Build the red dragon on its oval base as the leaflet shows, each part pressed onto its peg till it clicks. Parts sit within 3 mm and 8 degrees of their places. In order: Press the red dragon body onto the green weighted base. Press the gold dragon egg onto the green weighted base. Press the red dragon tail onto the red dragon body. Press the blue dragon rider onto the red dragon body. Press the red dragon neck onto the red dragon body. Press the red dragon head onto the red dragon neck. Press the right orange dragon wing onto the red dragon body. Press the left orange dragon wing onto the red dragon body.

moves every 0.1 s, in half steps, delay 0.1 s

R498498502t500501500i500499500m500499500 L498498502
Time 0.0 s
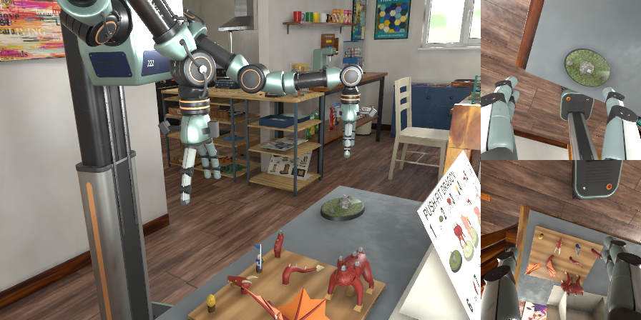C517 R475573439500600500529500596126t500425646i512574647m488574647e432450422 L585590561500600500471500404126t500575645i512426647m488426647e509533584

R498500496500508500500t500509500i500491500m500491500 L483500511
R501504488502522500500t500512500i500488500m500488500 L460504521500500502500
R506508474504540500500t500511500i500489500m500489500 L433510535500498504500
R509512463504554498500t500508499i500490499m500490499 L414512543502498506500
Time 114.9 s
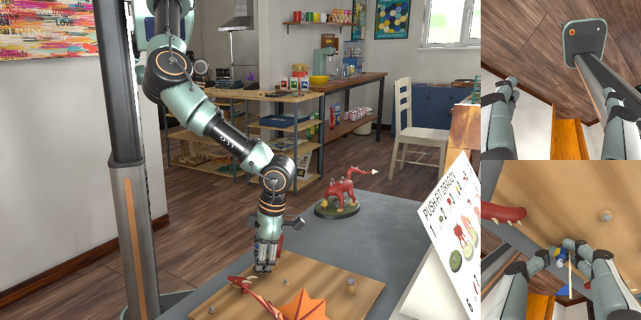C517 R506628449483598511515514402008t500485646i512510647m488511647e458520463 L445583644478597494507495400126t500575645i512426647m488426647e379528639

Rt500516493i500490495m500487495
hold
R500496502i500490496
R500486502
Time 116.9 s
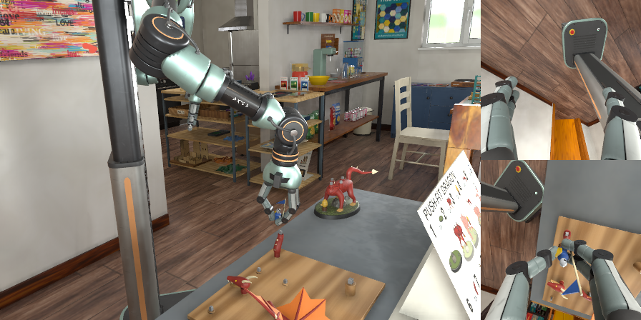C517 R519605467490599513596513475001t500490644i512509646m488508646e458506452 L445583644478597494507495400126t500575645i512426647m488426647e379528639

R536488551507428485500t500514493i500486493m500487494
R538488553507430485500t500516492i500484492m500485493
R538490551505430484500
R540490555505428484500t500511495i500488495m500490496
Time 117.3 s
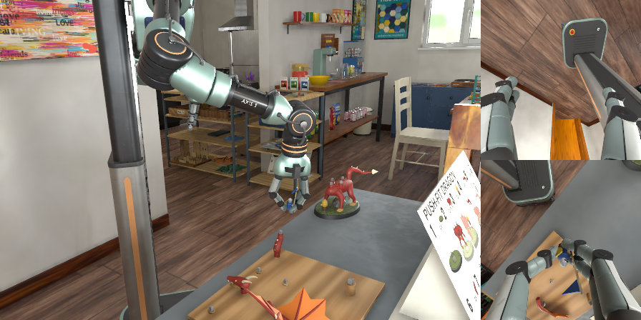C517 R527603478494599515596502527001t500490644i512509646m488508646e460515458 L445583644478597494507495400126t500575645i512426647m488426647e379528639

R542488556503428484500
R542488556503430484500t500514494i500486494m500488495
R542488556501430484500t500512494i500487494m500488495
R543488558501428484500t500512495i500488494m500489495
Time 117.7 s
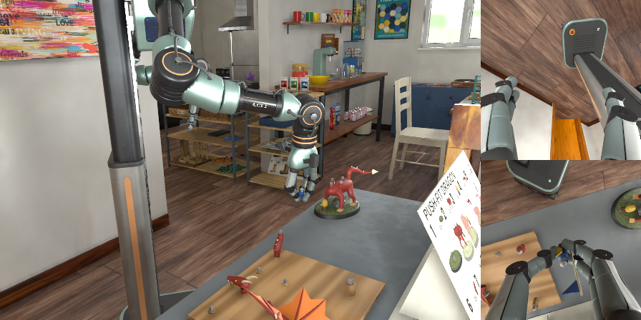C517 R537601489498599515568491572002t500490644i512509646m488508646e463524467 L445583644478597494507495400126t500575645i512426647m488426647e379528639

R545488560501428484500t500514493i500487493m500488494
R545490560499428484500t500516492i500485492m500486493
R545490562499428484500t500517491i500484492
R545488562497428484500
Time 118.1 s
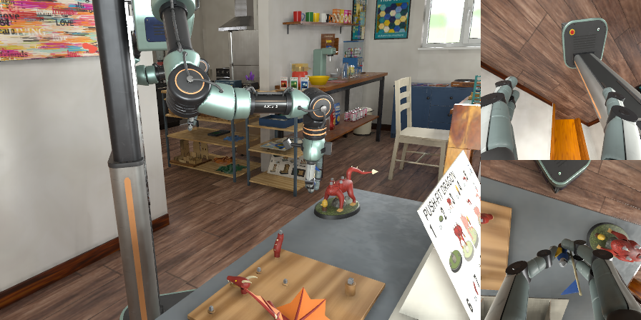C517 R547599502501599515520485597001t500490644i512509646m488508646e470533480 L445583644478597494507495400126t500575645i512426647m488426647e379528639

R545488562497428484500
R543488560495430484500
R543488560495430484500
R545488562495430484500
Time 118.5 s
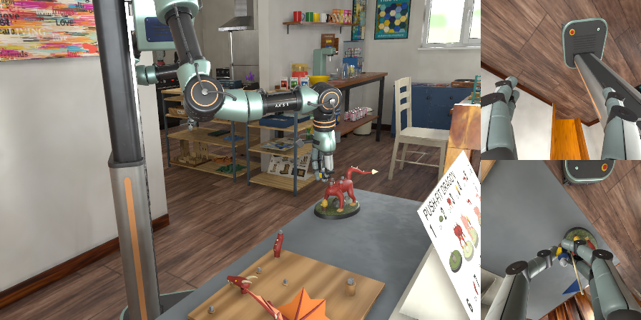C517 R557597515505599514467488594001t500490644i512509646m488508646e477538494 L445583644478597494507495400126t500575645i512426647m488426647e379528639

R545488564495428484500
R545488564493428481500
R541488562491430481500
R541488562491430483500
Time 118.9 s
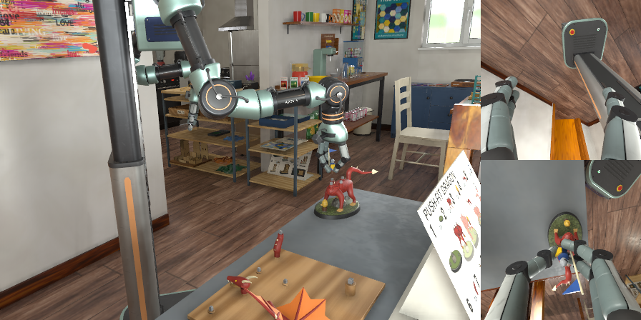C517 R567595528510599514423499564001t500490644i512509646m488508646e484540508 L445583644478597494507495400126t500575645i512426647m488426647e379528639

R539488561489430483500
R532490553491440485500
R525492540493454487500
R514494523495470492500t500514494i500485493m500488495
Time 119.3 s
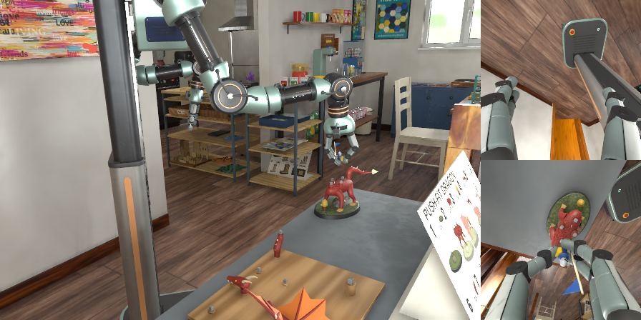C517 R576593540514598513403511522001t500490644i512509646m488508646e490538519 L445583644478597494507495400126t500575645i512426647m488426647e379528639

R505496512498484496500t500510496i500488494m500491496
R500496504500494498500
hold
R498498500
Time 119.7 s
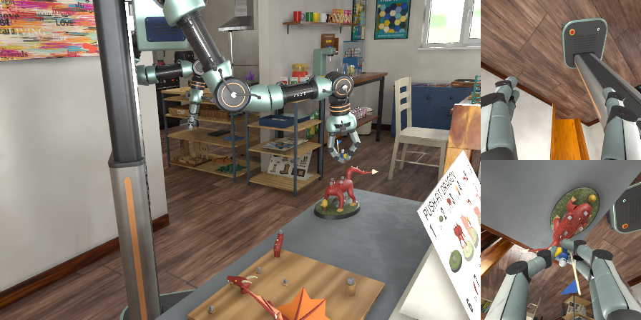C517 R577592543516598513402514510002t500489645i512509646m488508646e490538520 L445583644478597494507495400126t500575645i512426647m488426647e379528639

hold
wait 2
R498498498
R496498496
hold
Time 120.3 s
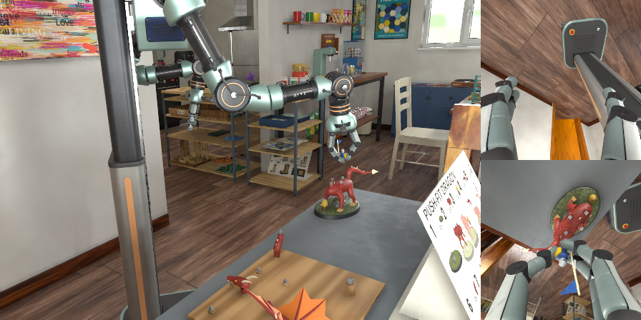C517 R578593543516598513402514510002t500489645i512509646m488508646e490538520 L445583644478597494507495400126t500575645i512426647m488426647e379528639

hold
hold
R500514500497498512500
R502530500496496520500
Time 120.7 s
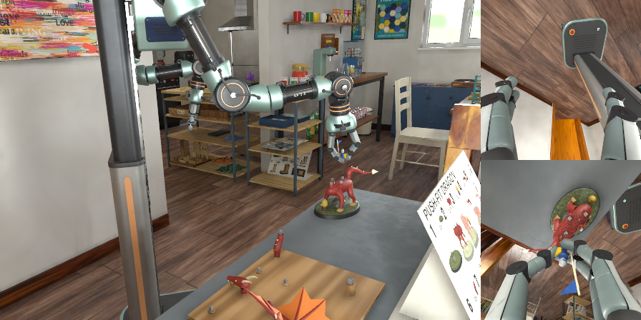C517 R577593542515598513401513510002t500489645i512509646m488508646e492537521 L445583644478597494507495400126t500575645i512426647m488426647e379528639

R502534500497496518500
R498532498497498512500
R498522498
R496512500
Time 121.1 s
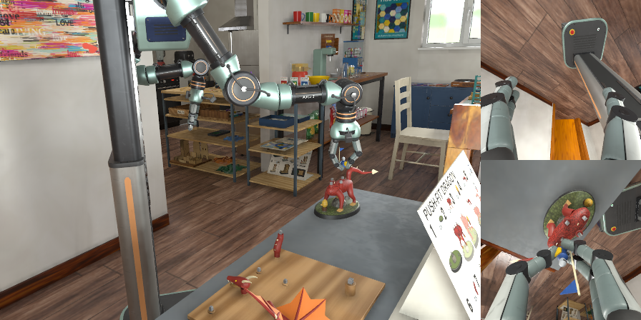C517 R578601542502599511400501508002t500489645i512509646m488508646e498534523 L445583644477597494507495400126t500575645i512426647m488426647e379528639

hold
hold
R500498500
hold
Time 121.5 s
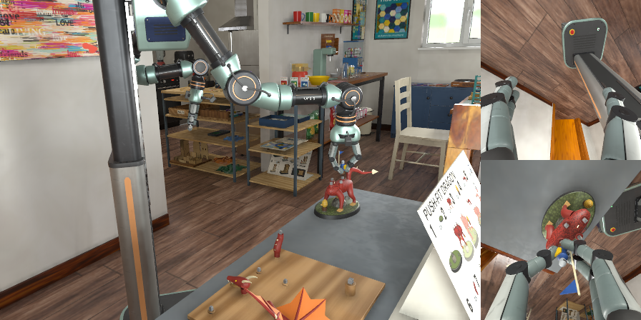C517 R577602542503599511400502508002t500489645i512509646m488508646e498534523 L445583644478597494507495400126t500575645i512426647m488426647e379528639

hold
hold
R498500502
R500504504500498500500
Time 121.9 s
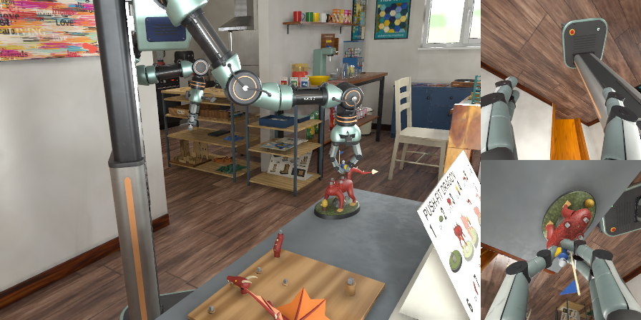C517 R578602542503599511400502508002t500489645i512509646m488508646e498534523 L445583644478597494507495400126t500575645i512426647m488426647e379528639

R500506502
R498506500
R498506500
R498508500
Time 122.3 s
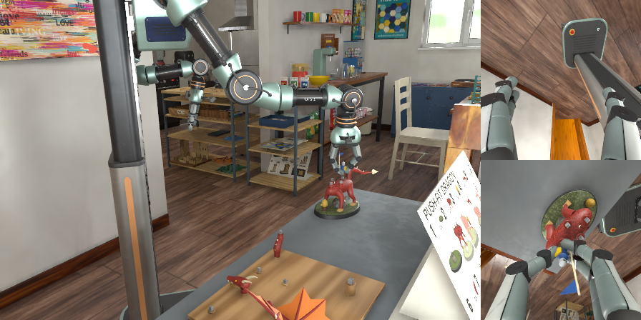C517 R578604543502599511400502507002t500489645i512509646m488508646e499534523 L445583644478597494507495400126t500575645i512426647m488426647e379528639

R498506500
R498504500
hold
hold
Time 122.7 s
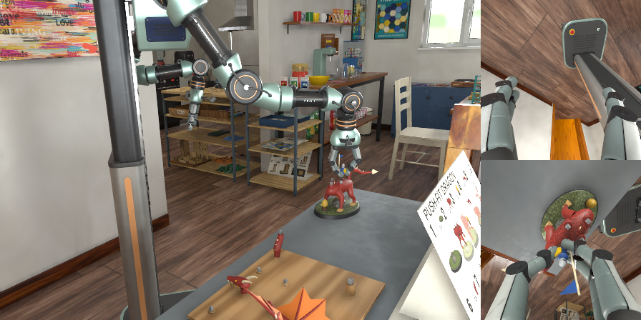C517 R578605543502599511400502507002t500489645i512509646m488508646e499533523 L445583644478597494507495400126t500575645i512426647m488426647e379528639

hold
R498502500
R498508500
R498510500
R498508500
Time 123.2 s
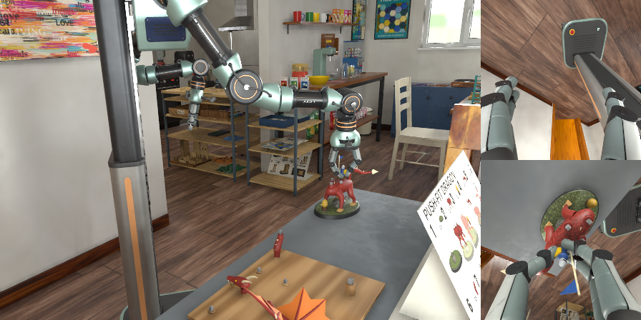C517 R578607543502599511400502507002t500489645i512509646m488508646e499533524 L445583644478597494507495400126t500575645i512426647m488426647e379528639

Rt500513494i500487494m500490496
Rt500515493i500485493m500488495
Rt500517491i500484492m500487494
hold
Ri500483492
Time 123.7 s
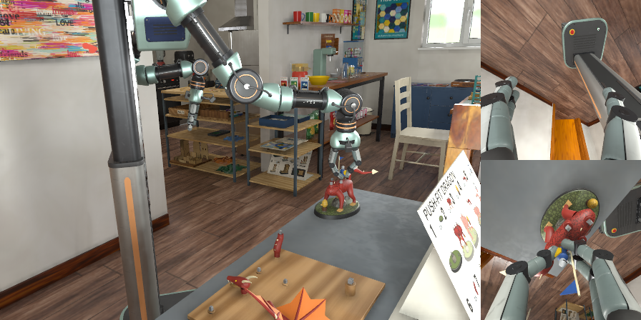C517 R578607543503599511400502507001t500490644i512509646m488508646e499533524 L445583644478597494507495400126t500575645i512426647m488426647e379528639

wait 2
R496504500
R498500500
R498498500
R498494500
hold
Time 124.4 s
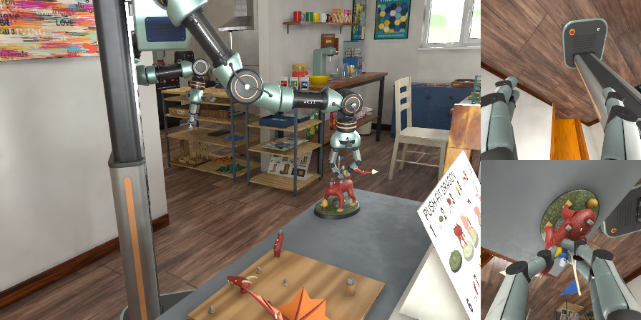C517 R578607543502599511400501507001t500490644i512509646m488508646e499533524 L445583644478597494507495400126t500575645i512426647m488426647e379528639

Rt500514493i500484492m500488495
Rt500516492i500483491m500487494
hold
Rt500512494i500487493m500490495
Rt500504498i500495498m500497498
Rt500499500i500501500m500501500
Rt500498500i500502500m500502500
Rt500497500i500503500m500503500
Rt500496500i500504500m500504500
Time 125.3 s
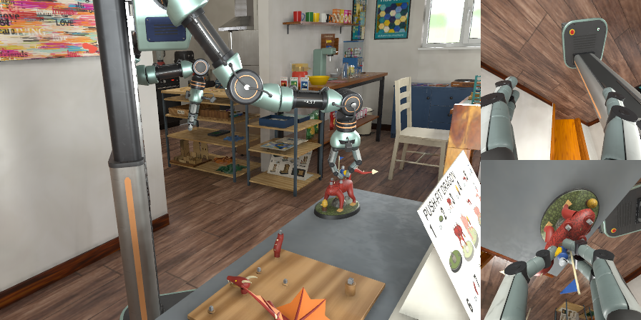C517 R578606543502599511400502507006t500487645i512511646m488510646e499533524 L445583644478597494507495400126t500575645i512426647m488426647e379528639

Rt500490500i500511500m500512500
Rt500492501i500511500
Ri500507500m500508500
Ri500502500
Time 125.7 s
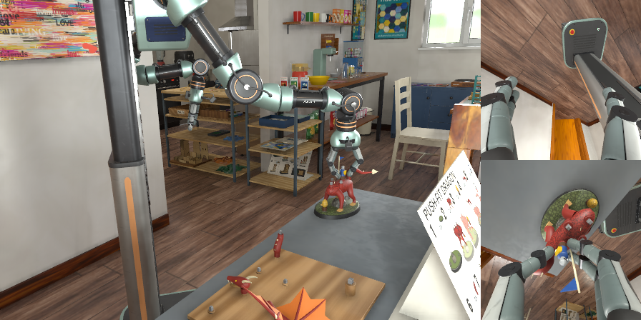C517 R578606543503599511400502507025t500479645i512521646m488520646e499533524 L445583644478597494507495400126t500575645i512426647m488426647e379528639

R496496500t500499500
R494480500
R494462500
R494450498
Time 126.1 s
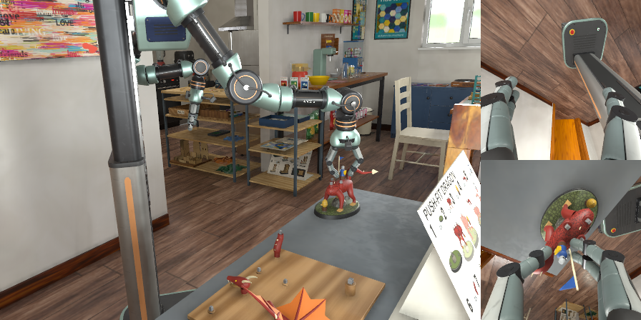C517 R577603543503599511400502507027t500477645i512522646m488522646e498534523 L445583644478597494507495400126t500575645i512426647m488426647e379528639

R492450497
R492444499
R492442495
R486450479500502502500
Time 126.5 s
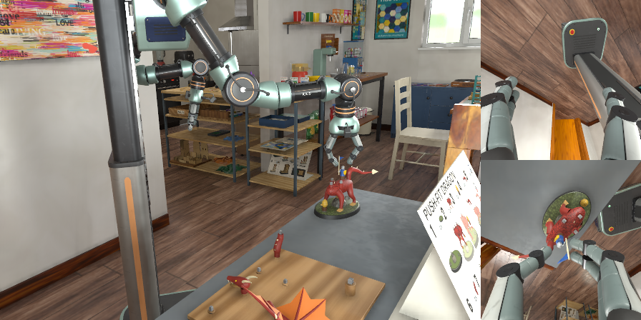C517 R576592543503599511400502507027t500477645i512522646m488522646e496535522 L445583644478597494507495400126t500575645i512426647m488426647e379528639

R477468456498508502500
R462492423498514500500
R452512396498516500500
R441520383496516500500
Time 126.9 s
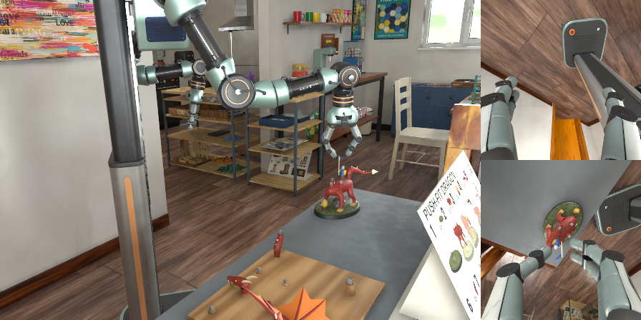C517 R570588530503600509401502514027t500477645i512522646m488522646e489538508 L445583644478597493507495400126t500575645i512426647m488426647e379528639

R439520385496516500500
R437520390496514500500
R435520392496514500500
R432520396494512500500
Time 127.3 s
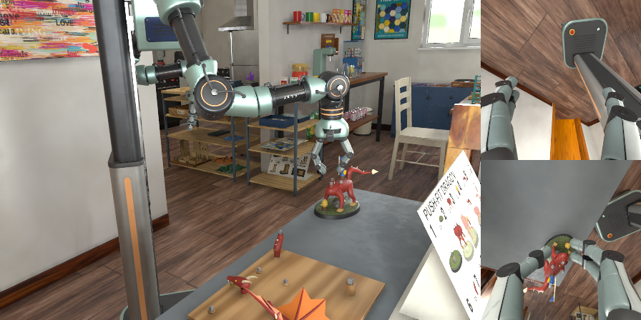C517 R557592506505600506403503525027t500477645i512522646m488522646e475534484 L445583644478597494507495400126t500575645i512426647m488426647e379528639

R428522396494512500500
R424522397496510500500
R420524401496508500500
R415528407496508502500
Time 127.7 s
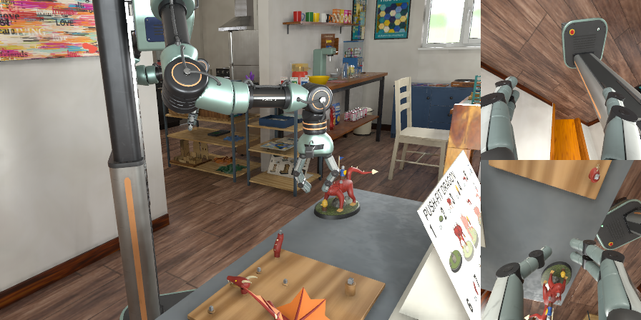C517 R541597483505600501406505533027t500477645i512522646m488522646e461519462 L445583644478597494507495400126t500575645i512426647m488426647e379528639

R414530419498508504500
R415534433500506506500
R424538450501504508500
R450538472
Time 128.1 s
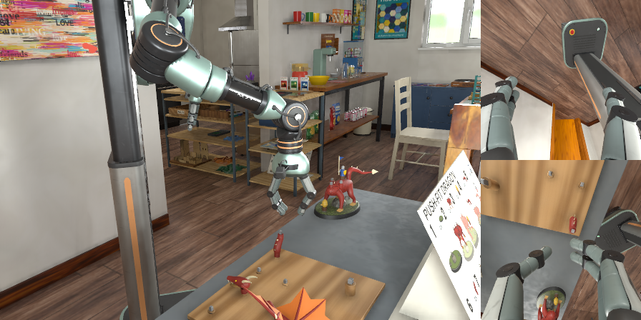C517 R523605467502600500407502538027t500477645i512522646m488522646e455504451 L445583643478597494507495400126t500575645i512426647m488426647e379528639

R479534490
R494524500
R500514502
hold
